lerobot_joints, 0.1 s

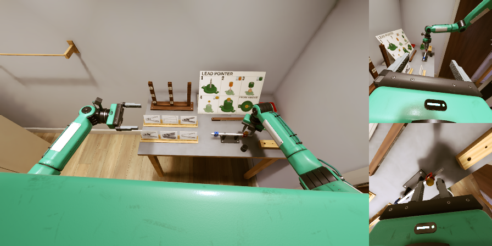R joints 27 29 -32 70 38 -82 44, 601 -350 109, 0 0 -100, -48 -88 0, 36. L joints 9 40 -16 86 128 -75 83, 521 247 329, 8 -99 -7, -100 -8 -6, 110. Torso joints 885. Base. Camera 125 4 912, 54 3 -84, 6 -100 0
{"right_j1.pos": 26.6, "right_j2.pos": 29.2, "right_j3.pos": -32.3, "right_j4.pos": 69.5, "right_j5.pos": 37.9, "right_j6.pos": -82.0, "right_j7.pos": 44.2, "right_grip.pos": 32, "left_j1.pos": 8.6, "left_j2.pos": 39.8, "left_j3.pos": -15.8, "left_j4.pos": 86.1, "left_j5.pos": 127.7, "left_j6.pos": -75.3, "left_j7.pos": 82.9, "left_grip.pos": 100, "t1.pos": 884.8, "forward.pos": 0.0, "left.pos": 0.0, "turn_left.pos": 0.0}

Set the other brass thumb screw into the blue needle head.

{"right_j1.pos": 26.5, "right_j2.pos": 32.1, "right_j3.pos": -31.3, "right_j4.pos": 73.0, "right_j5.pos": 39.8, "right_j6.pos": -84.6, "right_j7.pos": 42.0, "right_grip.pos": 32, "left_j1.pos": 8.6, "left_j2.pos": 39.8, "left_j3.pos": -15.8, "left_j4.pos": 86.1, "left_j5.pos": 127.7, "left_j6.pos": -75.3, "left_j7.pos": 82.9, "left_grip.pos": 100, "t1.pos": 884.8, "forward.pos": -0.1, "left.pos": -0.1, "turn_left.pos": 0.0}
